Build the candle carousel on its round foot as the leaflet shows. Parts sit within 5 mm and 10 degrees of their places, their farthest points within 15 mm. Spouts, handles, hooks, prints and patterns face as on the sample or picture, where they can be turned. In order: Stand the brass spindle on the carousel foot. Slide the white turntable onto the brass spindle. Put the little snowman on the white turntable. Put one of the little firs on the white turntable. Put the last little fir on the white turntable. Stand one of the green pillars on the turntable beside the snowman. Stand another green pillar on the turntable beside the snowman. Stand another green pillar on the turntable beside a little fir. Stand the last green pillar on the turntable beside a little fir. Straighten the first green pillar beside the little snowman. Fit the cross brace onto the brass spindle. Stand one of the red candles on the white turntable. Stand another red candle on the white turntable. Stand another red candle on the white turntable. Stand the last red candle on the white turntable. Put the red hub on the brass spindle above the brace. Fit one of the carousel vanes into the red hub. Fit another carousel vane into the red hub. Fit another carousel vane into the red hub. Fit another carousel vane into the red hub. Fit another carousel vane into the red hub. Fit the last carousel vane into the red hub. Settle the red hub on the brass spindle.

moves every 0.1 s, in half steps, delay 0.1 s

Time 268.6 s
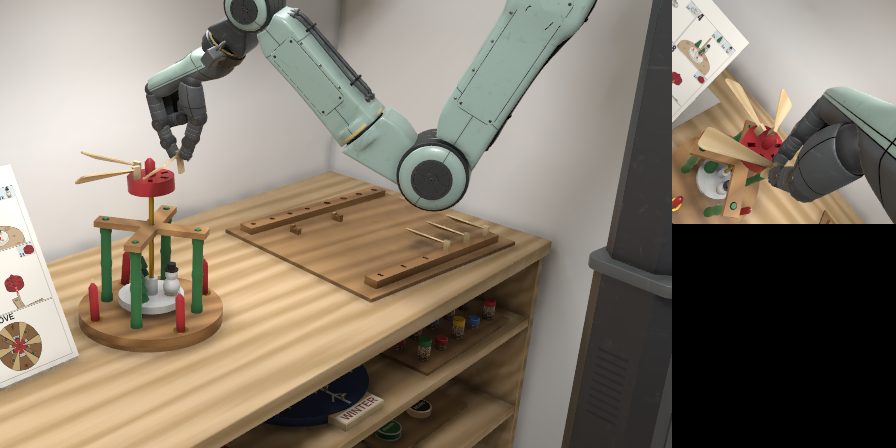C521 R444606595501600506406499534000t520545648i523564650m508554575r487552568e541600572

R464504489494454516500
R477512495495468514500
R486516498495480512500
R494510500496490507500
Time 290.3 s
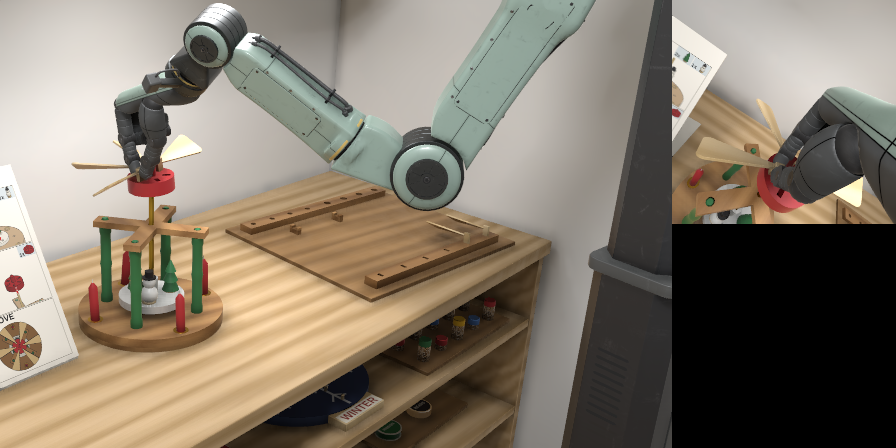C521 R433614594495600505433492574000t518546647i522564650m508554576r487552567e536598566

R495508506501538499500
R497506503499528499500
R500502503499516499500
R500498503
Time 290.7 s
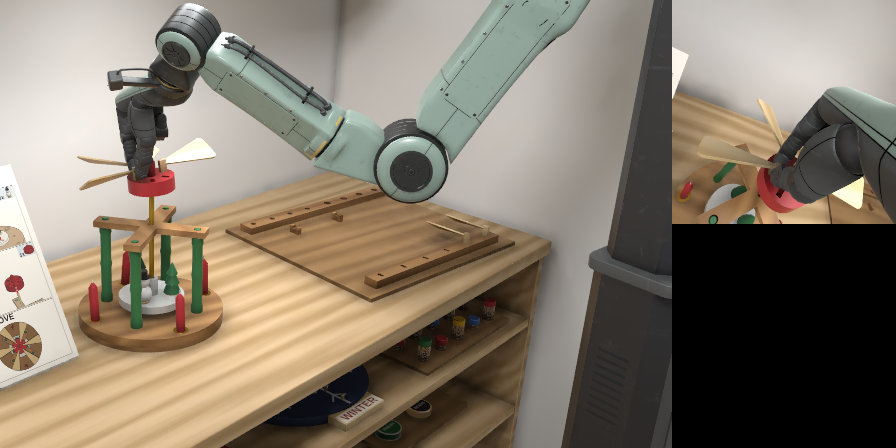C521 R433614595496600506450493586000t518546647i522564650m508554576r487552567e531596565

hold
hold
hold
Rt504512496i502488495
Rt500501500i500499500
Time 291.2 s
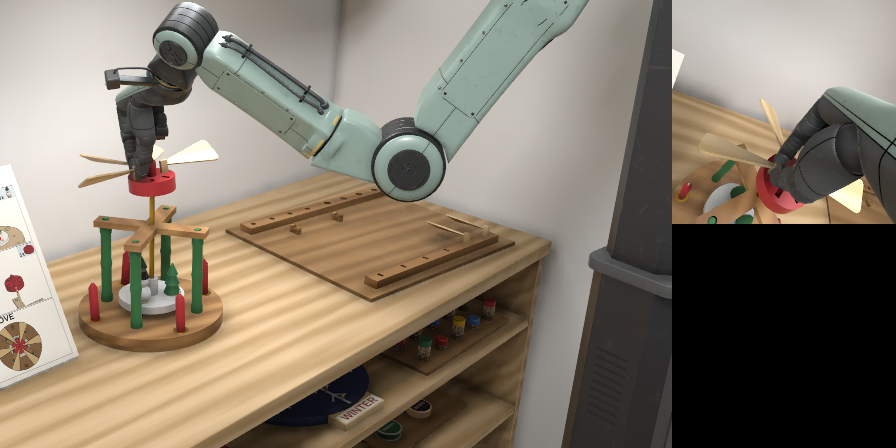C521 R432614596497600506450493586000t519546647i522564650m508554576r487552567e531596565

Rt500499500i500501500
hold
Rt501500500i500500499
Rt501499500i500501500
hold
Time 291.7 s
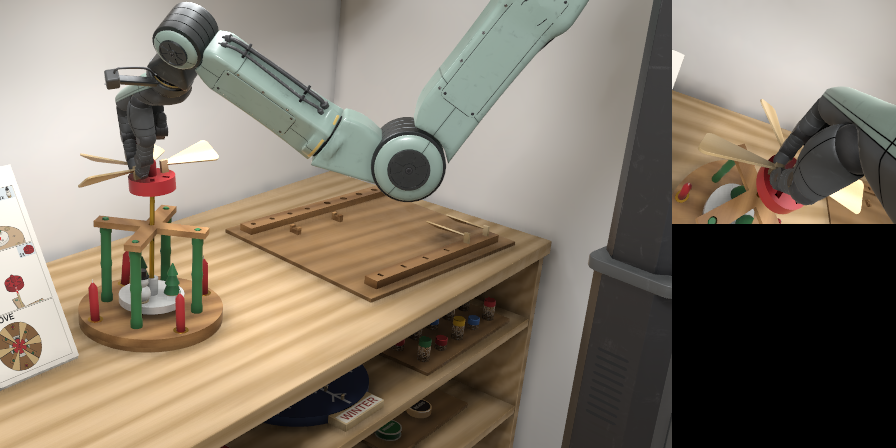C521 R432614596497600506450493586000t518544648i522566650m508554576r487552567e531596565

Ri500501500
hold
R499500499
R499496499
R499486499i499501500
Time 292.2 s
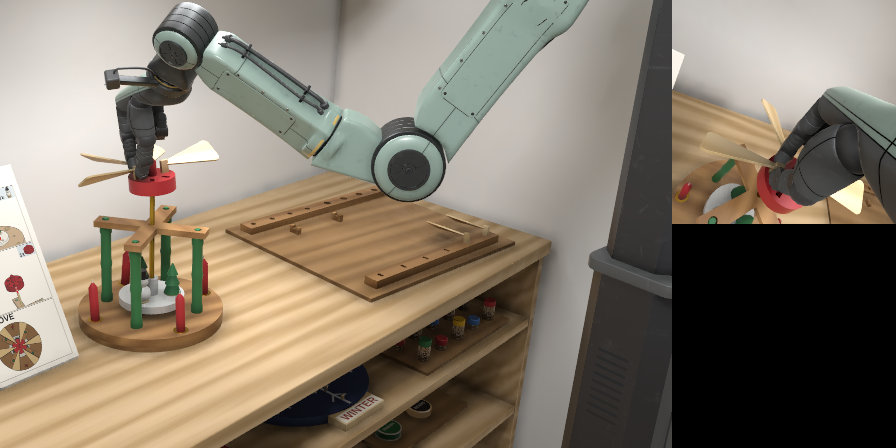C521 R432614595497600506450493586000t519543648i522567650m508554576r487552567e531595565

R501474499
R501462499m500500501r500500501
R500466500i500502500m500501504r500498505
Ri500502500m500500506r500499506
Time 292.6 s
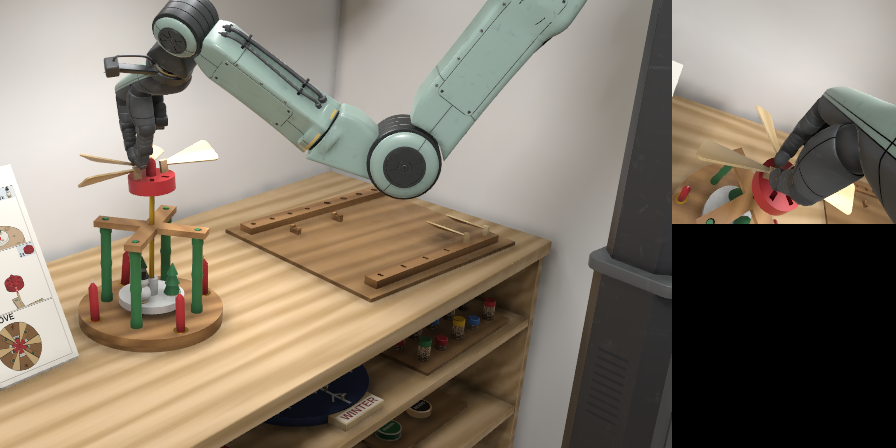C521 R432608595496600506450493586000t519543648i522568650m508554577r487552568e528594565

Rt501499501m500499505r500499506
R500500500m500496506r500499506
Ri500501501m500498506r500498505
R504492501503502503500t500496500i499505500m500499504r500498504
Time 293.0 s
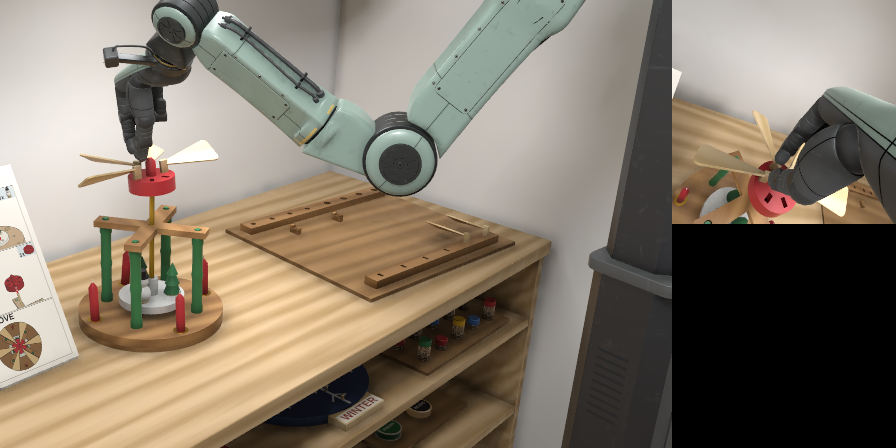C521 R432607595497600506450493587000t519542649i522570650m508551585r487550576e528594565

R513482504506506508500t500492500i499508500m500500503
R533474514510516512500t500491500i499509500m500501502
R559472530513528512500t500493500m500501502
R583482543513536509500i499503500
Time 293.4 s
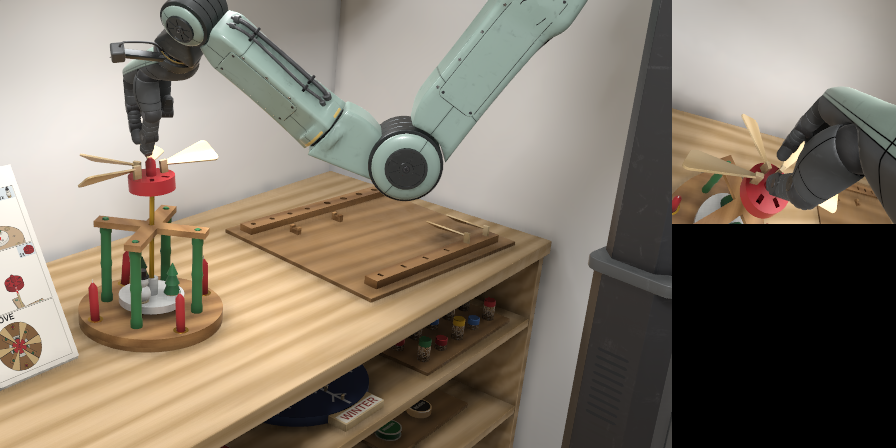C521 R437602598491599513459485590012t519534649i521579650m508552589r487548579e533597564

R599502558510536504500
R608520566507534501500
R608532569504532498500
R608538569504528496500
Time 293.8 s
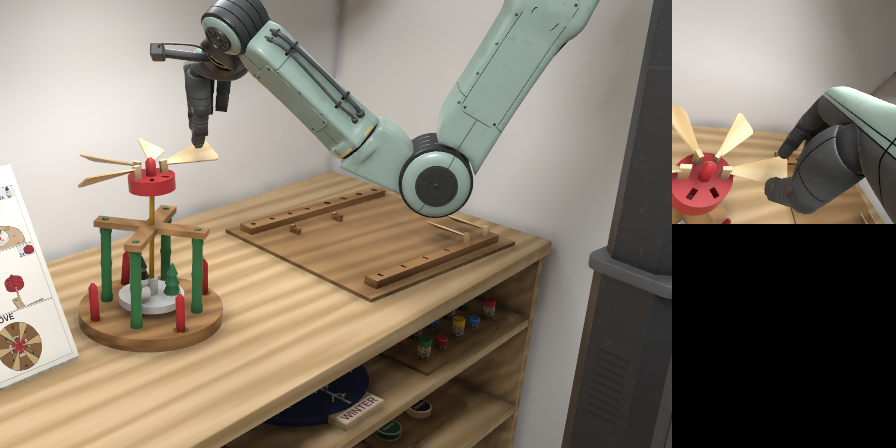C521 R459603611491597521484477596015t519532649i520580650m508552590r487548579e547603566

R606540567504526496500
R605544566501524496500
R604546567501524496500
R604546567501524496500
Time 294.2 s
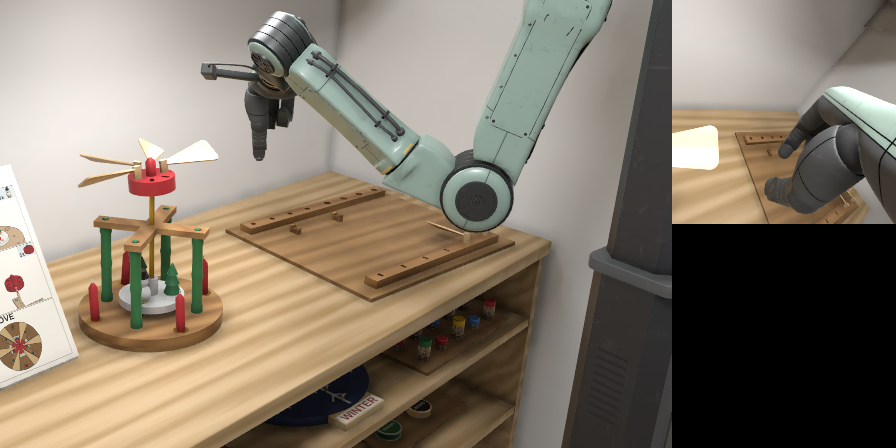C521 R482612626497597524502476597015t519532649i520580650m508552590r487548579e563607567

R602548566500524494500
R602548566500522494500
R602548566501522496500
R602550566500522497500
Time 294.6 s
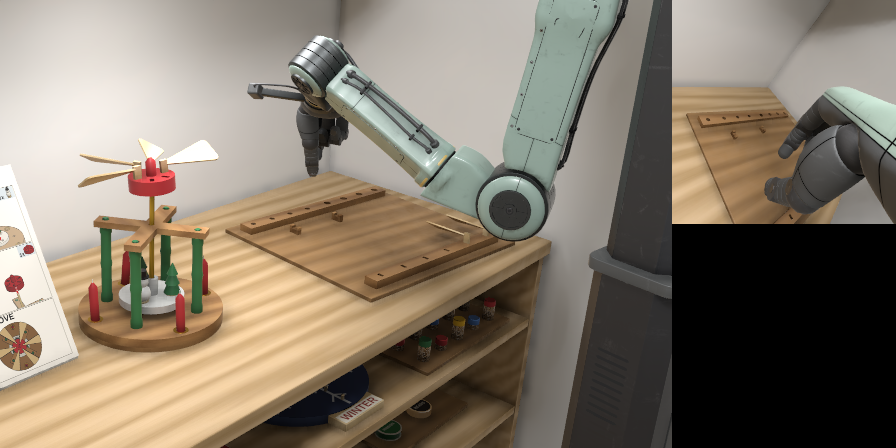C521 R505623640504597523518477596015t519532649i520580650m508552590r487548579e576609566

R602550566500522497500
R602552566498524496500
R602552566498524496500
R601552568500524497500
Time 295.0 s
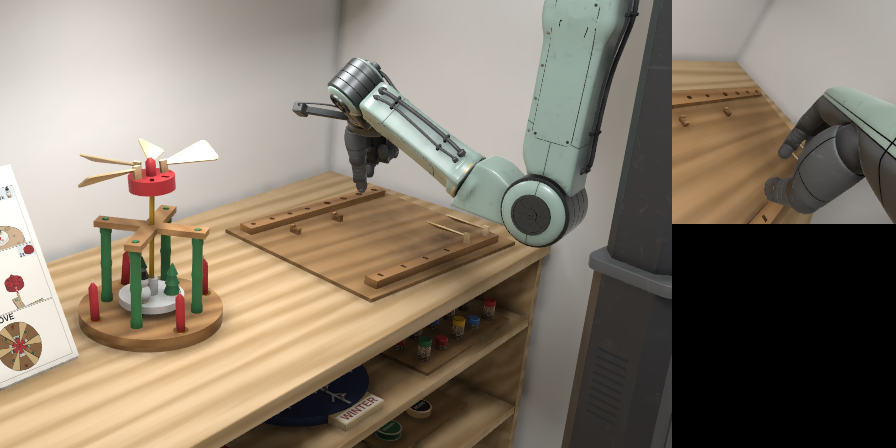C521 R528634655509598520534478591015t519532649i520580650m508552590r487548579e582609563

R602552566500524497500
R602552566498524496500
R602552566498526496500
R602554566497528497500
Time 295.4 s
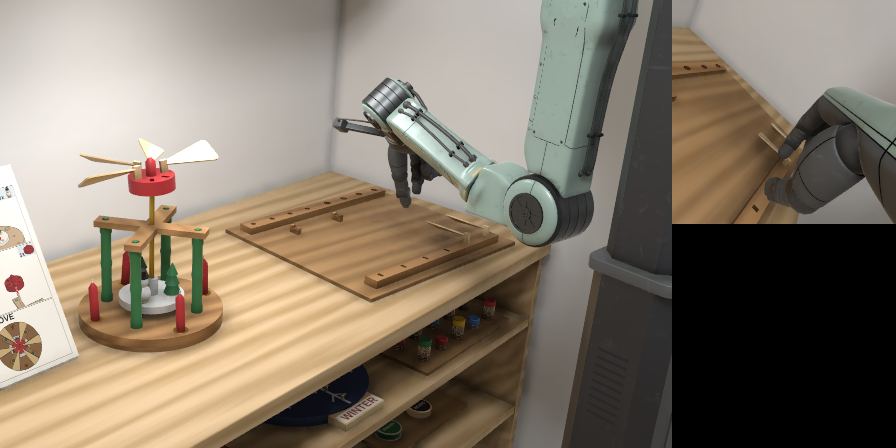C521 R551645670514598516550479584015t519532649i520580650m508552590r487548579e581609565

R599554566499530499500
R592550559497536500500
R577542549496540502500
R553534534497534503500
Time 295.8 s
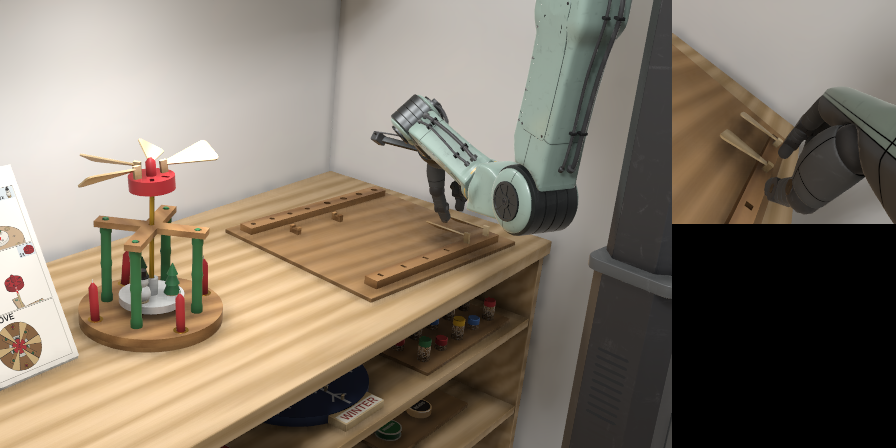C521 R572656683517598509569482570015t519532649i520580650m508552590r487548579e577608576

R528526517500524503500
R513516506503514503500
R504506501501506501500
hold
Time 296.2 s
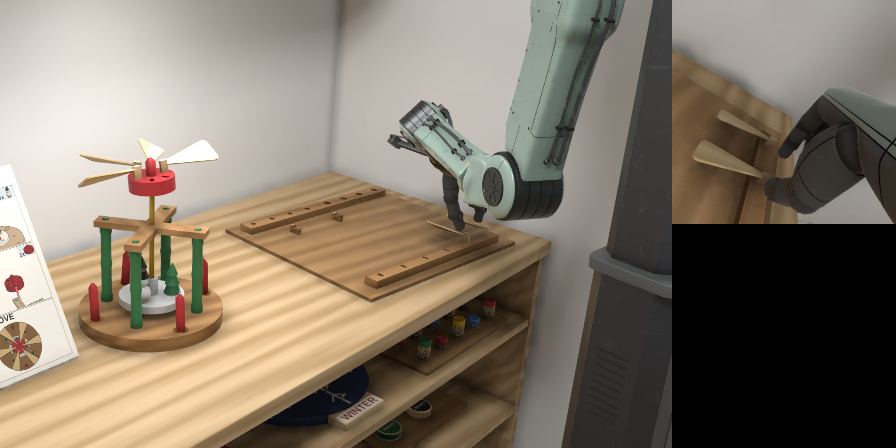C521 R577661686515599506580484558015t519532649i520580650m508552590r487548579e576607581

hold
hold
R500508500t500504500i500496500
R501516499t500506500i500495500
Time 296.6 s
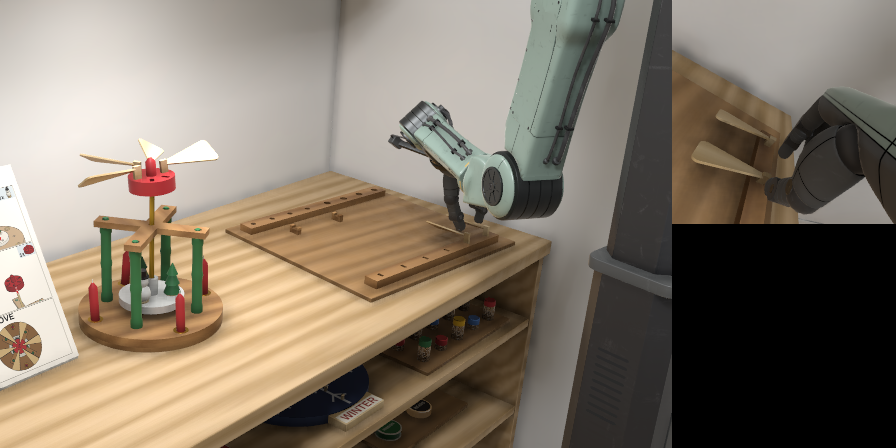C521 R577662686515599506580484558015t519532649i520580650m508552590r487548579e576607581

R501522499i501494500
R501526499t500505500i501494500
R500522500t500504500i501494500
R500516500t500504500i500495500
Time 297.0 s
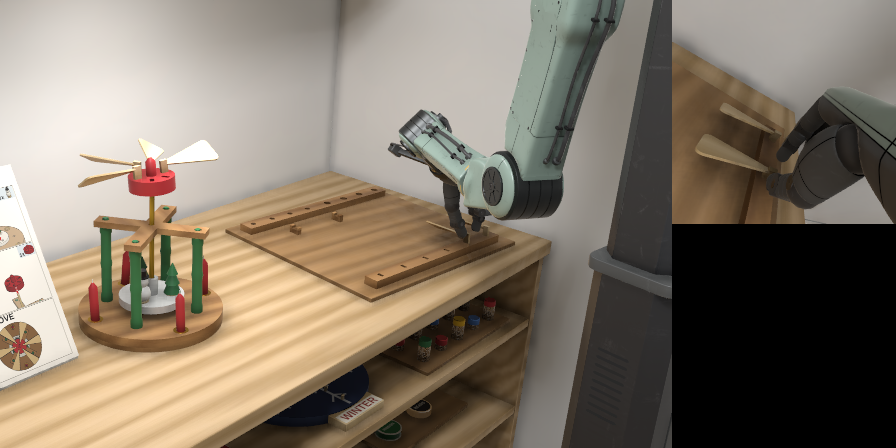C521 R578667686515599506580484558005t519538649i521573650m508552590r487548579e576607581

Rt500504500i500494500
R500502500t500504500i501494500
Rt500504500i501494500
Rt500505500i501495500
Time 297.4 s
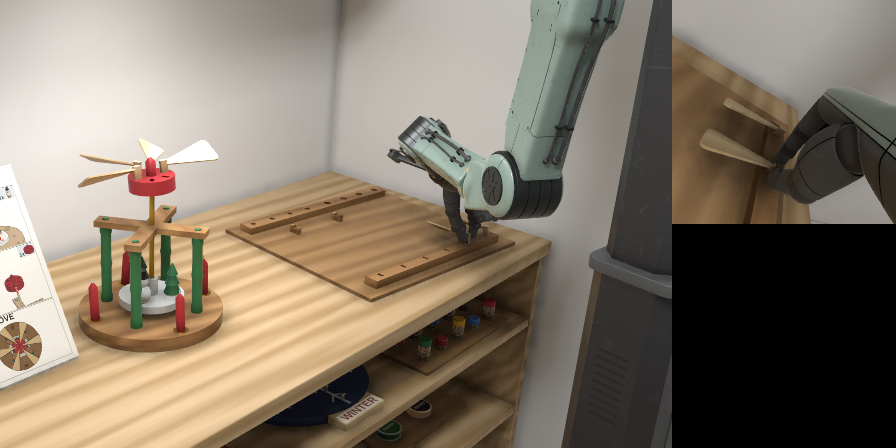C521 R578668686515599506580484558000t519543649i522566651m508552590r487548579e576607581

Rt501505498i501493497m500500499
Rt501511496i502488495m500500496r500501497
Rt502516494i503483493r500500496
R500498500i503485494m500500496
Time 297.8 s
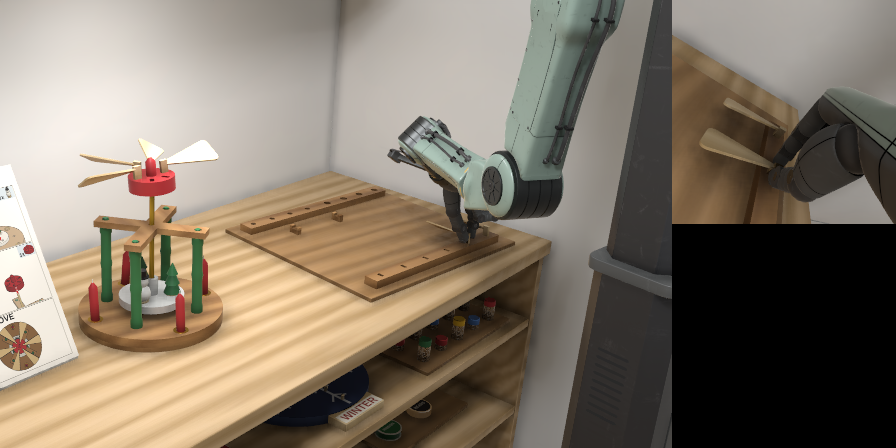C521 R578668686515599506580484558000t519544648i522564650m508552587r487549577e576607581

R500488500t502516495i502484494m500500496r500500497
R500478500i502484494m500500496r500500497
R500468500m500500496r500500497
R500464500m500500496r500501497
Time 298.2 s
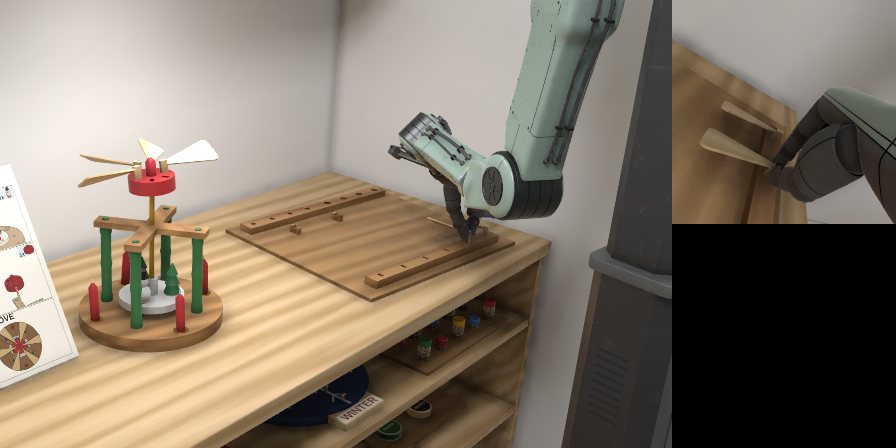C521 R578665686515599506580484558000t519545648i522564650m508552582r487548573e576607581

R500476500m500500496r500501497
hold
Rm500501498r500501497
hold
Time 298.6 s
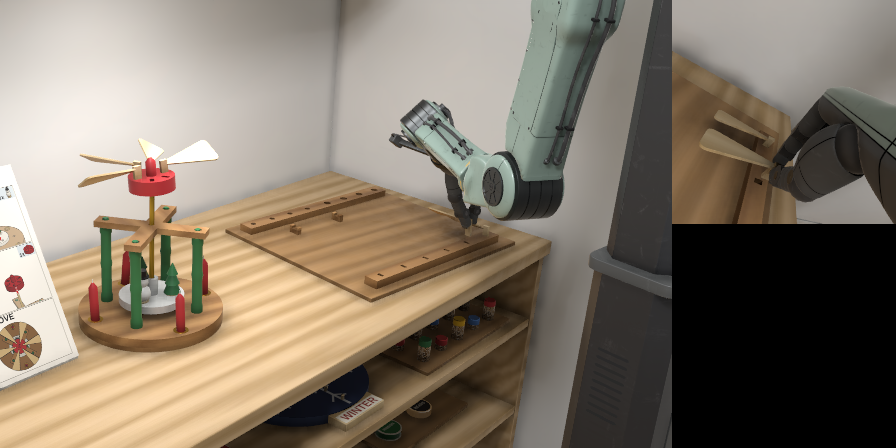C521 R578661686515599506580484558000t519545648i522564650m508553577r487550569e576607581

R500498500500498500500
R496492499496492499500t503515495m500501499r500502499
R493484496493486499500
R486478495489474501500
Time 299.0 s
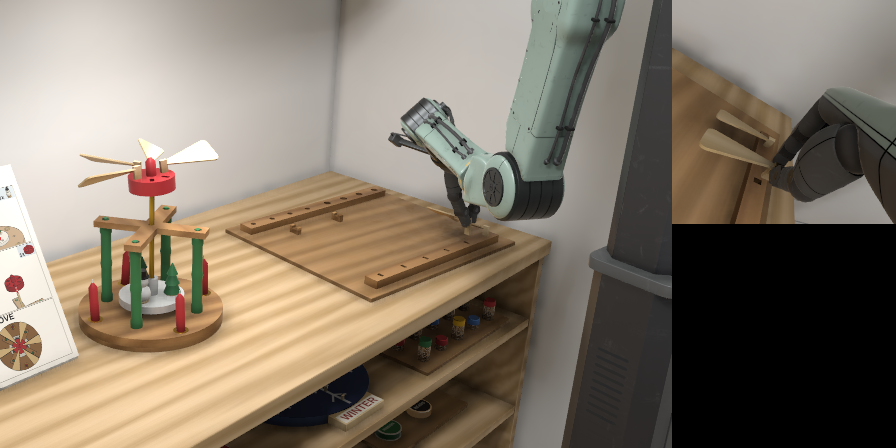C521 R577659686515599504576486563000t520545648i522564650m508554576r487552567e576608580

R476474491484462499500
R460468482484454499500
R445462469486448501500
R429456454489448501500
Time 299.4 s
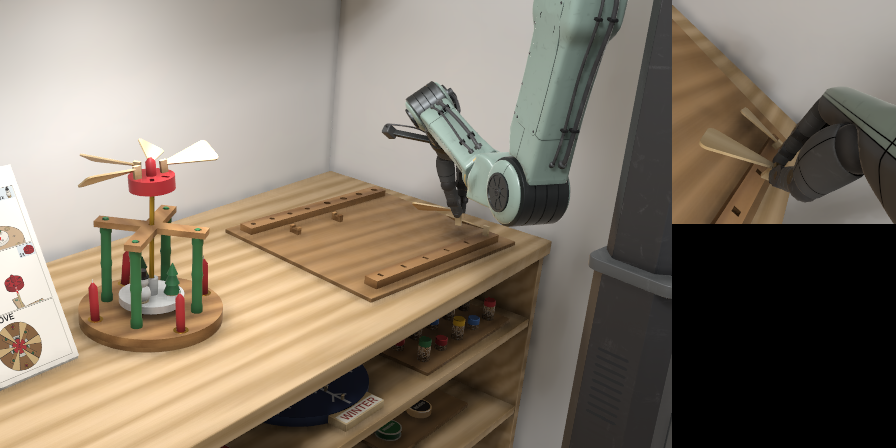C521 R568652681516599498550494586000t520545648i522564650m508554576r487552567e578608575

R415452444490450502500
R408452438493454502500
R405454435494458503500
R405454432494462503500
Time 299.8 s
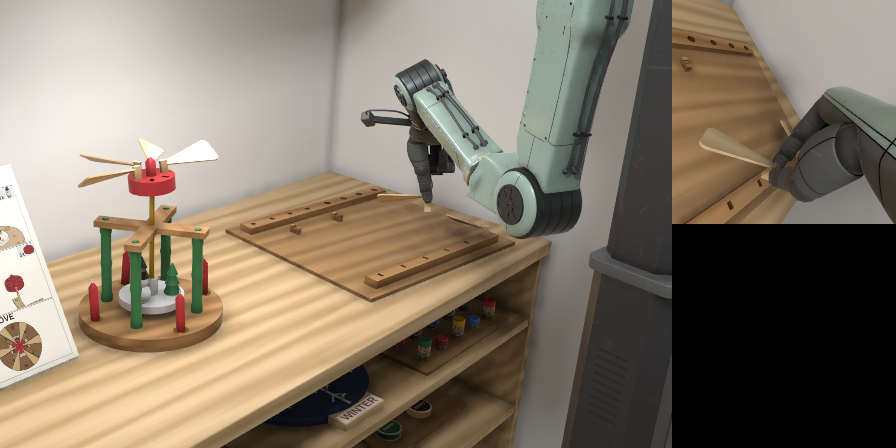C521 R548641668516599499517499599000t520545648i522564650m508554576r487552567e580609567

R405454432496464502500
R403456431496466502500
R403456431494468503500
R403456431496468504500
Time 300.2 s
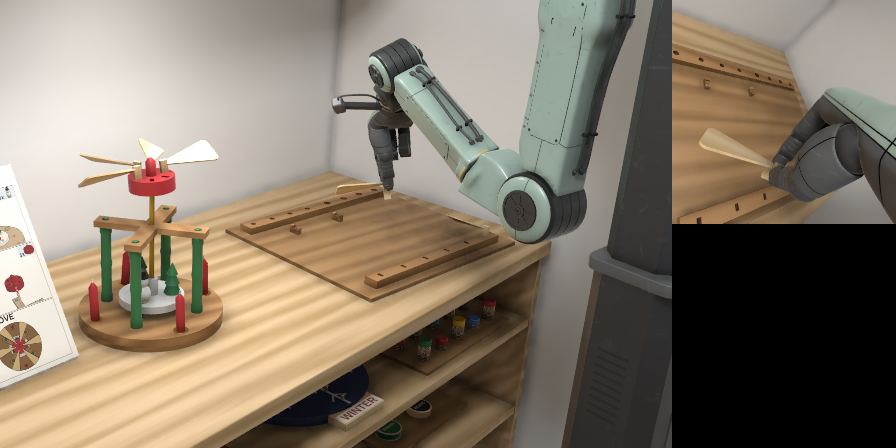C521 R527631653516599501490500599000t520545648i522564650m508554576r487552567e579609566

R403458431497468503500
R403458431497468503500
R403458431496468504500
R403460431494468503500
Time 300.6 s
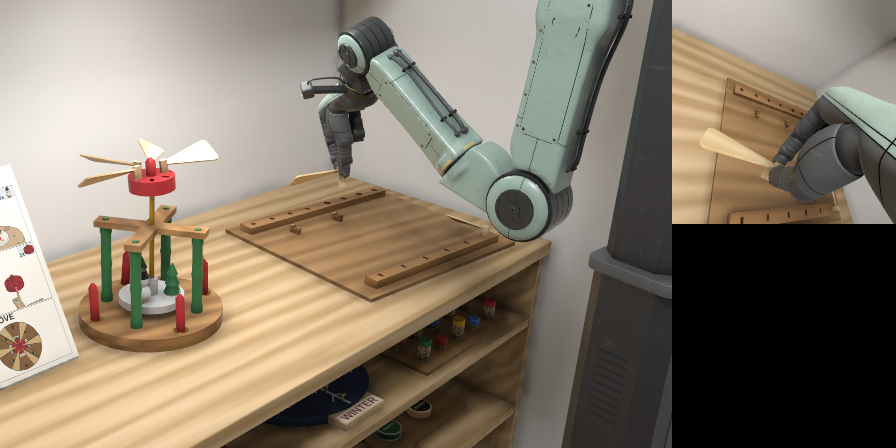C521 R506621637514599504465501594000t520545648i522564650m508554576r487552567e574609568

R402458429494468503500
R402460429496468504500
R402460432497466506500
R401462431497464506500
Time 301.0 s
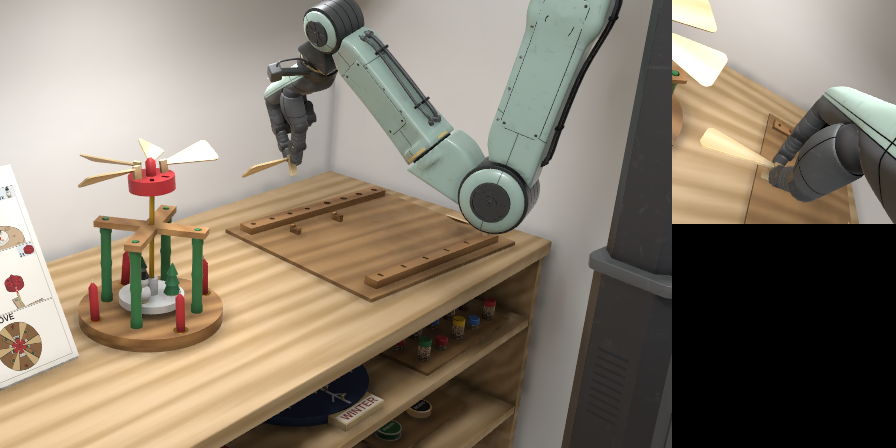C521 R484612622511599506442501582000t520545648i522564650m508554576r487552567e562607571

R401464431496462504500
R399468432496460504500
R398470434496456507500
R402478438495450509500
